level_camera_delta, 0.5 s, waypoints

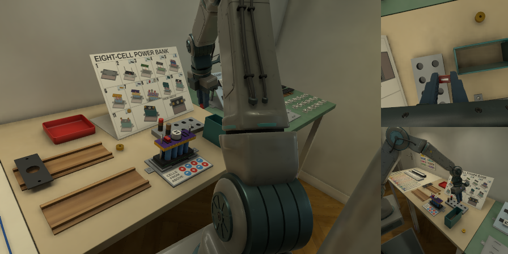R 90 347 831, 20 96 21, 62 4 -78, 19. Camera 1282, 6 48 88, 99 -12 0

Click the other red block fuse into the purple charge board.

R444473350498491509481
